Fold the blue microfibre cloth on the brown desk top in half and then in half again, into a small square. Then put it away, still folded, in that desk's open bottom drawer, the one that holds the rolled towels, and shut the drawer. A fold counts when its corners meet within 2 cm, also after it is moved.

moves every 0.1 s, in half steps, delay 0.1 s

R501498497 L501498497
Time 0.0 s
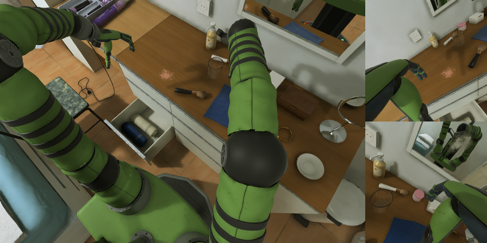C565 R555652384500600500567500574118t515472641i523610644m506610644e528582269 L426657404500600500433500426118t515527641i523390644m506390644e418557304

hold
L504494500502500499500
L509490504505502497500
L519484511510502497500
L527480518513502496500
L537474524515504495500
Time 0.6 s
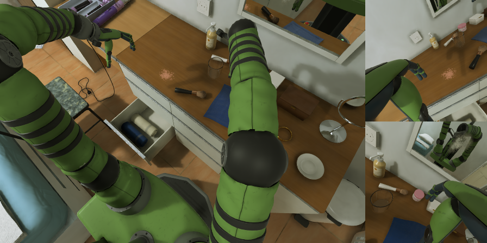C565 R555652384500600500567500574118t515472641i523610644m506610644e528582269 L428656405501600503433503426118t515527641i523390644m506390644e418557303

L546468530519504493500
L554462536522504491500
L562456539526504489500
L567450540529504490500
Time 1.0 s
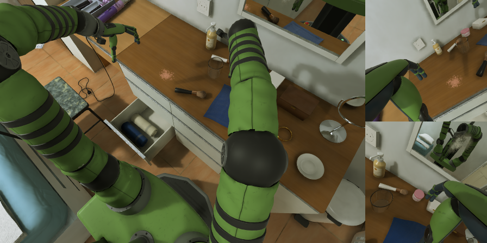C565 R555652384500600500567500574118t515472641i523610644m506610644e528582269 L435651411505599513432513428118t515527641i523390644m506390644e417556303

L572444540530504489500
L576438540532502488500
L579434537532500488500
L580432536530498487500e484502495
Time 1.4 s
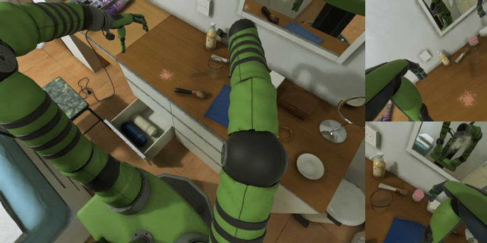C565 R555652384500600500567500574118t515472641i523610644m506610644e528582269 L447642419511595528431528433118t515527641i523390644m506390644e416556302

L582430530528496488500e480502496
L582430526526496489500
L580432521523492488500
L576434513518488487500e487502497
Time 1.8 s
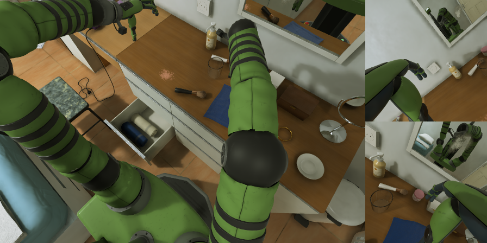C565 R555652384500600500567500574118t515472641i523610644m506610644e528582269 L460631425516589542435542437118t515527641i523390644m506390644e414556301

L569438508512480483500e487502497
L559446502502474481500e487502497
L543460496491466478500e488502499
L528480493479464477500e487504504
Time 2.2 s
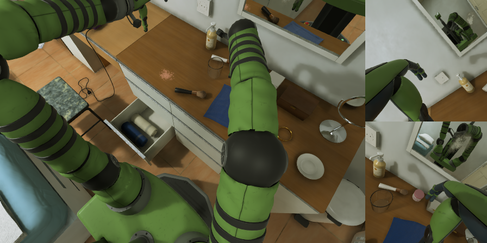C565 R555652384500600500567500574118t515472641i523610644m506610644e528582269 L471622427519585549446551433118t515527641i523390644m506390644e412557300

L517502489471464479500e483506515
L516526487465470484500
L521544487467480492500
L530558487469492500500
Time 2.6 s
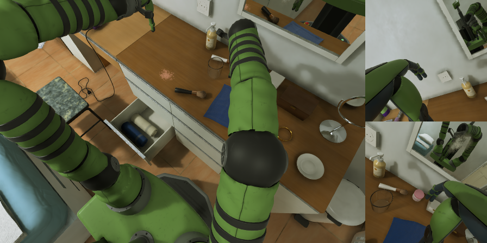C565 R555652384500600500567500574118t515472641i523610644m506610644e528582269 L475623426520590540466544417118t515527641i523390644m506390644e409558303

L539566485472502507500
L547570483474510511500
L555572479476514514500e506524566
L557572476477518516500e516522564
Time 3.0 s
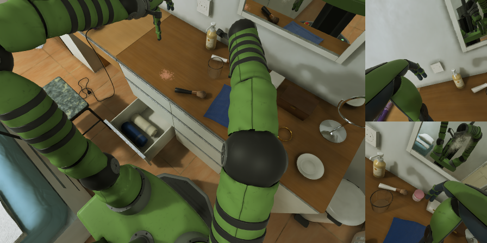C565 R555652384500600500567500574118t515472641i523610644m506610644e528582269 L481634423517595525464530412118t515527641i523390644m506390644e408561313

L559570471478520518500e526522561
L564572466478522518500e531522558
L558566464479520517500e530520552
L554558464483520515500e532518547
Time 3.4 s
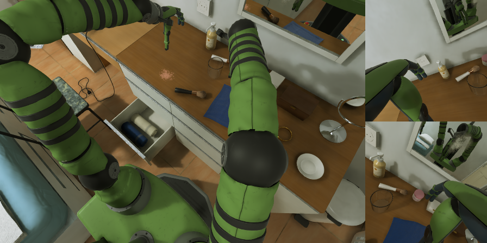C565 R555652384500600500567500574118t515472641i523610644m506610644e528582269 L489646418510599511453515413118t515527641i523390644m506390644e412565322

L549552464485518514500e531516540
L545546464487518513500e530514534
L539540467488516513500e530514530
L534532470489514510500e528512524
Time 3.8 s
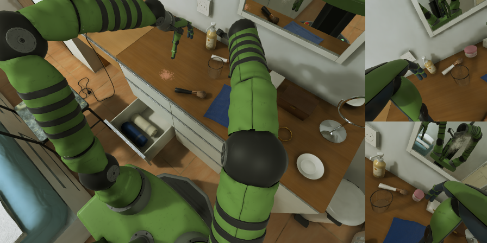C565 R555652384500600500567500574118t515472641i523610644m506610644e528582269 L497655412503600502443503418118t515527641i523390644m506390644e417567328

L527526473491512509500e524510521
L522520478492510506500e520508517
L516514483
L510508488497504504500
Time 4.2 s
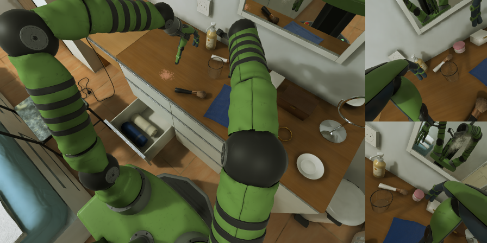C565 R555652384500600500567500574118t515472641i523610644m506610644e528582269 L501659408498600497438496422118t515527641i523390644m506390644e420568330

L507502492
hold
hold
hold
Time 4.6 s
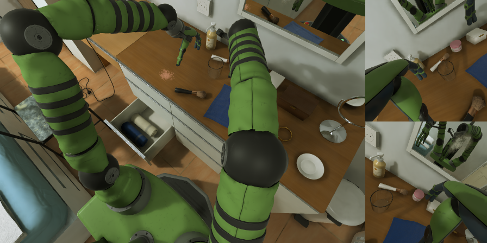C565 R555652384500600500567500574118t515472641i523610644m506610644e528582269 L502660407497600496437495423118t515527641i523390644m506390644e421568331

hold
hold
L500496496
hold
L499496494
L500496496
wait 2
R512506492500496500500t500503501i500497500m500497500 L518500491t500497501i500503500m500503500
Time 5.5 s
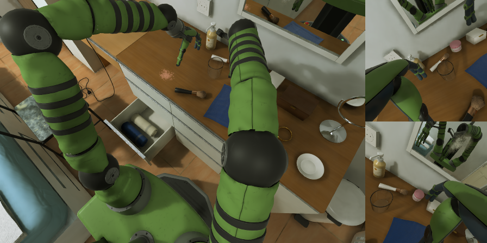C565 R555652384500600500567500574118t515472641i523610644m506610644e528582269 L502660407497600496437495423118t515527641i523390644m506390644e421568330

R526514485498492501500t500508502i500491500m500491500 L537504484t500492502i500509500m500509500
R546528475496488502500t500510502i500488500m500488500 L563508473498502501500t500490502i500512500m500512500
R558536469496484504500t500510503i500488500m500488500 L581512466t500491503i500512500m500512500
R569544463496480504500t500510501i500488500m500488500 L594514460496504502500t500490501i500512500m500512500
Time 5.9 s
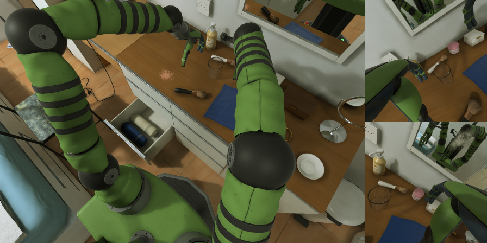C565 R561656381499600498563502578100t515483643i523598644m506598644e533581267 L509661404496600495437494423101t515518644i523402644m506402644e425569332

R572548462496478504500t500510500i500488500m500488500 L602516458t500490500i500512500m500512500
R575552462496476504500i500488500m500488500 L606520458498504501500t500494499i500512500m500512500
R574556465496476504500t500505500i500488500m500488500 L606528458t500495499i500512500m500512500
R572562469496476504500t500503498i500488500m500488500 L605538463499502503500t500495501i500512500m500512500
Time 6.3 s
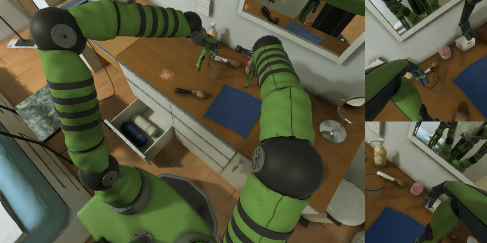C565 R572664375497600495552506585078t515489645i523582644m506583644e544582264 L526665398495600494435492424078t515510646i523418644m506417644e435572336

R569568472495478503500t500509499i500488500m500488500 L600550468499502503500t500493499i500512500m500512500
R563574478495478503500t500508501i500488500m500488500 L593562476499504503500t500492499i500512500m500512500
R556580483495478503500t500510502i500493500m500489500 L585574482498504501500t500494500i500510500m500511500
R547586488t500512502i500495500m500495500 L576584491498504501500t500491501i500505500m500505500
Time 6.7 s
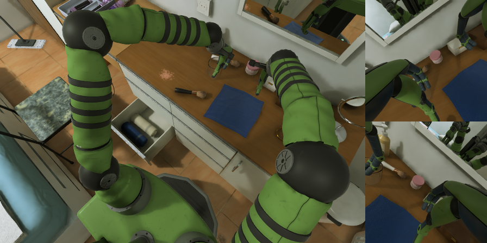C565 R583676372497600491541509591053t515500645i523568644m506568644e555587264 L541674394494600493434490425054t515502645i523433644m506432644e448577340

R541588493t500511501i500496500m500497500 L565592496t500488502i500503500m500503500e574556537
R533586499t500511501i500497500 L551594504t500488501
R526582503t500502500i500499500 L539590507t500488501
R518568504t500507501i499494498m500496499 L529576508t500497500i500503499m500502499
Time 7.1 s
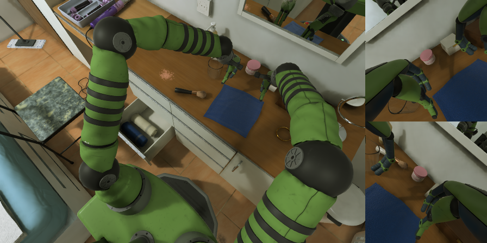C565 R588690371496599490538510592038t515512646i523564644m506565644e561594267 L550689394493599492433489426037t515487646i523436644m506435644e459585345

R513552503t500502500i500500499m500499500 L521560507t500488501i499509497m500505498
R505532502t500504500i500501500 L511536504500500500500t500499500i500501500m501500500
Rt500503500i500500501m500500499 L504518500t500490501i500503500m500501500
Rt500514501i499492498m500496498 Lt499502499i501494501m500497501
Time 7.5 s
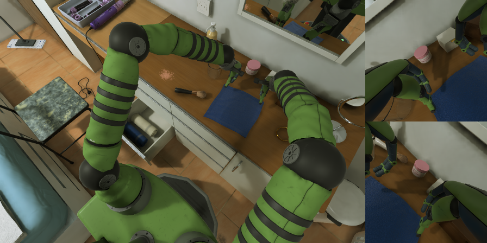C565 R590697372496599491538510592033t515516647i523564643m506563643e562598269 L553697395493599492433489426027t515481647i523440643m506437643e464589347

Rt500502500i500499500m500501500 Li500496501
Ri501504500
Ri501506501
Ri500503501
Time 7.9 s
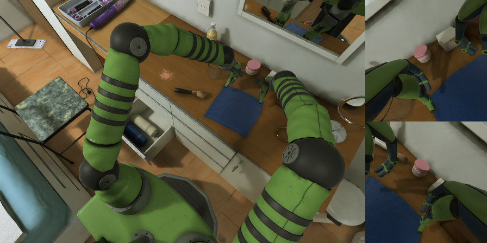C565 R590697372496599491538510592030t515519647i523564643m506564643e562598269 L553697395493599492433489426031t515481647i523436644m506436643e464590347

hold
R498496496
hold
hold
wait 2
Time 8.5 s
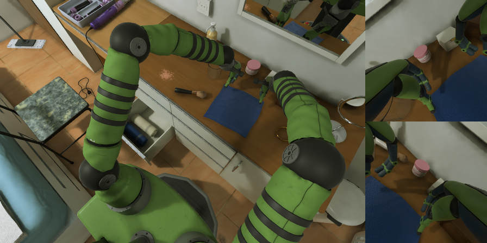C565 R590697372496599491538510592031t515518647i523565644m506564643e562597269 L553697395493599492433489426031t515481647i523436644m506436643e464590347

R500506500 L500508500
R500524500 L500524500
R501540502499498503500 L498542501
R501542502 L497548499
R501524502 L499544498
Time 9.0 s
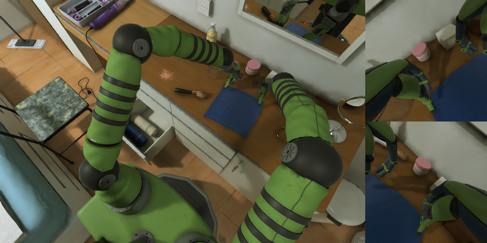C565 R590702372496599490537511592031t515518647i523565644m506564643e563600271 L553702396493599492433489426031t515481647i523436644m506436643e466592348

R500502500500500500500 L498530496
L498516496
R499496498 L498510496
Lt500502500
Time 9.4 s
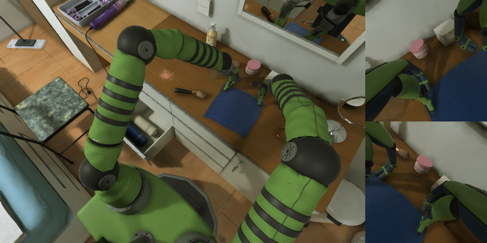C565 R590702372496599490537511592031t515518647i523565644m506564643e563601271 L553705396493599492433490426030t515481647i523436644m506436643e467593348

hold
Li501499500
hold
Lt501501500
Li500498501
hold
R499500498 L498506496
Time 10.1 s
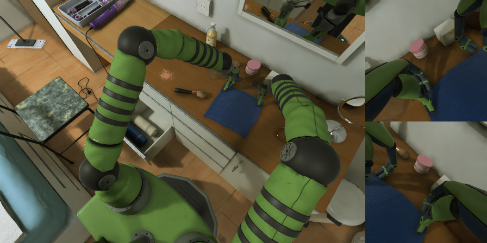C565 R590703372496599490537511592031t515518647i523565644m506564643e563601271 L553706396493599492433490426031t515482647i523436643m506436643e467593348

R499502498
R499504498 L498504496t501502500
R501504497 Li500497501
hold
hold
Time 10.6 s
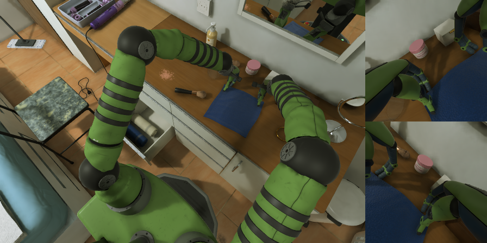C565 R590704372496599490537511592031t515518647i523565644m506564643e563602271 L553706396493599492433490426033t515484647i523436643m506436643e467593348

Lt501500500
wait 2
R499500498 Li501497501
R499502498
R499504498 Lt501499500i501497502
R499506498
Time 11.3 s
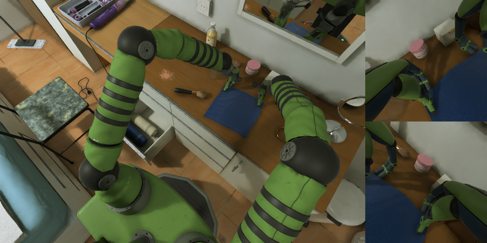C565 R590704372496599490537511592031t515518647i523565644m506564643e563602272 L553706396493599492433490426033t515483647i523436644m506436643e467593348

L498504496t500499500
R499502498
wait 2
R499500498
R499502498
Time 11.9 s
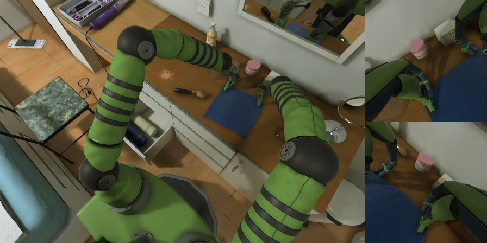C565 R590705372496599490537511592031t515518647i523565644m506564643e563602272 L553705396493599492433490426032t515483647i523436644m506436643e467593348

Lt499499500
R499504498 L498504496i500496500
Rt500499500
Ri501500500
hold
Rt499499500 Li501498501
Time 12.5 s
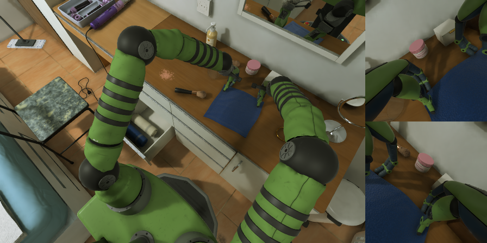C565 R590706372496599490537511592032t515517647i524564644m506564643e563602272 L553705396493599492433490426032t515482647i523435644m506436643e467593348

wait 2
R497502495t500505500i500495500m500496500 L496504497t500495500i500504500m500505500
L496504496i500505500
R498502492i499495500m500496500 L495504494t500495500m500505500
R498502492t500505500i499495500m500496500 L495504494t500495500i500505500m500505500
R498502492t500505500i500495500m500496500 L495504494t500495500i500505500m500505500
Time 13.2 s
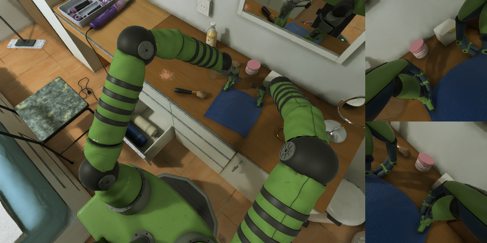C565 R590706372496599490537511592024t515520647i523559644m506560643e563602272 L553706395493599492433489426024t514479647i523439644m506441643e467592348

R498502492t500505500i500495500m500496500 L495504494t501495500i500505500m500505500
R498502492t500505500i500495500m500496500 L495504494t501495500i500505500m500505500
R498504492t500505500i500495500m500496500 L495506494t501495500i500505500m500505500
R498504492t500505500i500495500m500495500 L495506494t501495500i500505500m500505500
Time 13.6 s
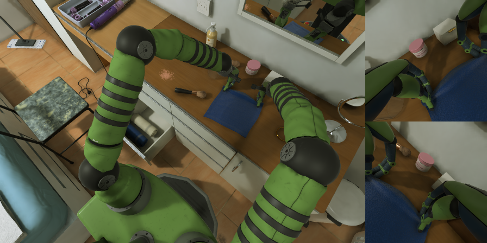C565 R589706371496599490537511592014t515524646i523552644m506555643e563601271 L552706394493599492433489426014t514475646i524446644m506447644e467592347

R498504492t500505500i500495500m500495500 L495506494t501495500i500505500m500505500
Rt500505500i500494500m500495500 Lt501495500i500506500m500506500
Rt500505500i500494500m500495500 L496506496t500499500i499506500m500506499
Ri500494499m500495500 Li499506499m500506499
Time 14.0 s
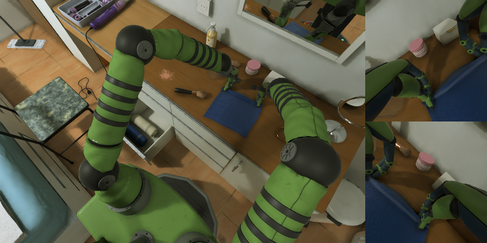C565 R589705370496599490537511592006t515526646i524547645m506549644e563600271 L552706394493599492433489426006t514473646i524451644m506452645e467591347

Rt500501500i499494499m500495500 Lt501500500i499507499m500507499
Rm500494500 Lt501497500i499503498m500502498
R497502495i499497499m500498499 L496502496t501488500i498507497m499504497
R494484487502500499500t501509500i498493497m500497498 L490486489502500499500t501480499i497510495m499505496
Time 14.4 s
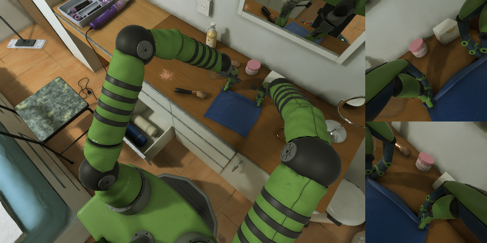C565 R589705370496599490537511592004t515525646i524544645m506545645e563600271 L552706394493599492433490426005t514474646i523454644m506455644e467591347

R486462476505500497500t501517499i496490494m500495496 L485464479504500496500t502478498i497512494m499507496
R475438459507500496500t501522499i495487493m499493496 L473440460506500495500
R465420444511500495500 L465422444510500493500
R455424428511500495500 L454422427510500493500t502480499
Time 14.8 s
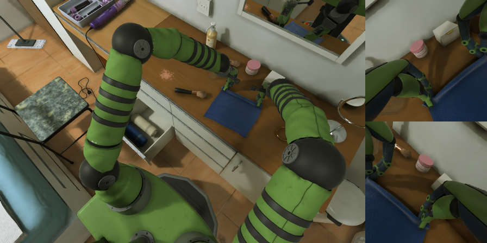C565 R587700367497600493537508592002t514527646i523544645m506545644e559591266 L549700390495600494433492426002t514472646i524455644m506454644e464583341

R449434420511500495500 L451434419510500493500
R451452424510500497500 L453452423506500495500
R459466436508500498500 L460468433504500496500e468454449
R474482457 L473482455
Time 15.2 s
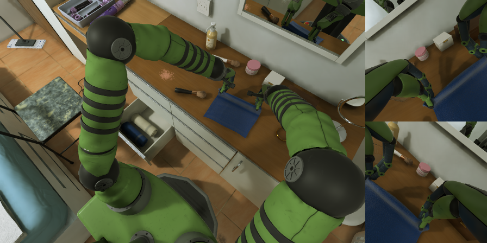C565 R580690356499600499538501593002t514528647i522544645m505545644e551577256 L542690379499600499433499426002t514472646i524455644m505454644e458572329

R486490476
hold
R498498496
hold
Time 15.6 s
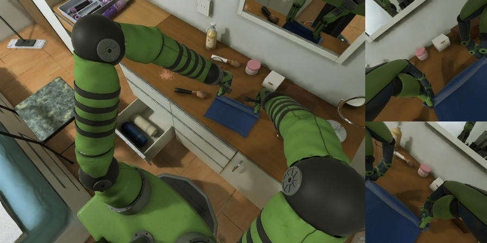C565 R577688352500600500537500593002t514528647i522544645m505545644e549575254 L540689375500600500433500426002t514472646i524455644m505454644e456570327

hold
R491502482502500499500 L491502482504500498500
R481510467505500497500 L481508467504500496500
R471520447509500496500 L469518446508500494500e482490491
R464528437511500495500 L462526438509500491500e469496509
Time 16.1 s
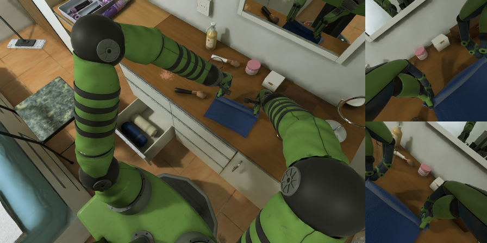C565 R576689349500600502537498593002t514528647i522544645m505545644e545573253 L539689372501600501433502426002t514472646i524455644m505454644e455568325

R462540434513500494500 L460540433511500490500
R462550434513500494500 L462550434513500489500
R470552444513500494500 L470552444511500490500
R478548455511500495500 L478548455509502491500
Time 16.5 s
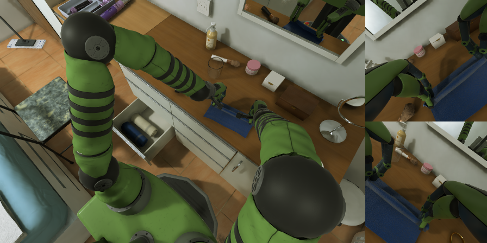C565 R570696340503600508537491592002t514528647i522544645m505545644e531571255 L532696363505600507434509426002t514472646i524455644m505454644e451570329

R488534472 L487534473505502493500
hold
L498506492501500497500
hold
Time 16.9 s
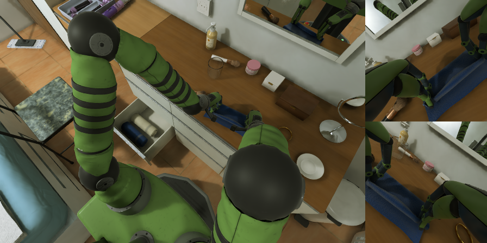C565 R568701336505599512537487592002t514528647i522544645m505545645e526573259 L531702359509599510433514427002t514472646i524455644m505454644e452572332

hold
L499498498
R499498498502500499500t502518499i497487494m500494496 Lt502481499i497510495m500506497
Rt502508500i500499497m501504498 Lt501492500i498500497m501497498
Rt501492501i501516500m501514499 Lt501508501i500484500m501485499
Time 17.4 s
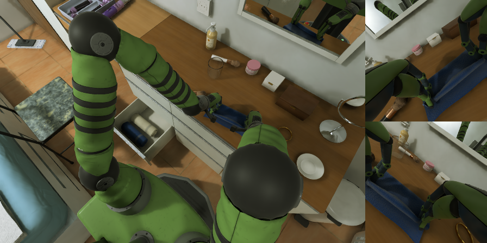C565 R568701336505599512537486592002t514528647i522544645m506546644e526573259 L531702358509599510434514427002t515472646i524455644m506454644e452572332

Rt501483499i500520499m500519499 Lt500517500i501478500m500479500
Rt500480499i500523499m500518500 Lt500520499i500477500m500479500
Rt500489499i500514499m500513500 Lt500512499i499488500m500489500
Ri500506500 Lt500504500
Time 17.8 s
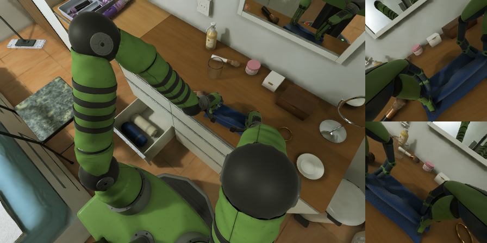C565 R568701335506599513537486592039t515513646i523567643m506567643e526573259 L531702358509599510434514427042t515488646i524431643m506431644e452572332

Rm500502500
R499500498496500502500 L500498500497500504500
R500500500486500507500 L499498503490500512500
R501498502474502511500 L499498503480500519500
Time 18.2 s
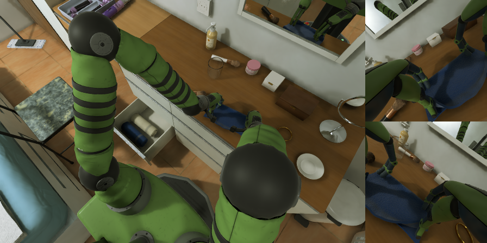C565 R568702335505599512537487592044t515511646i523570644m506570643e527573258 L530702358509599510433513426045t515489647i523429644m506430643e452572332

R504496503470502513500 L501496502476500523500e532482457
R504494503470500513500 L503494501475500521500
R504494500474500511500 L505492502478500518500
R504494500476500510500 L506494504481498516500e526500485
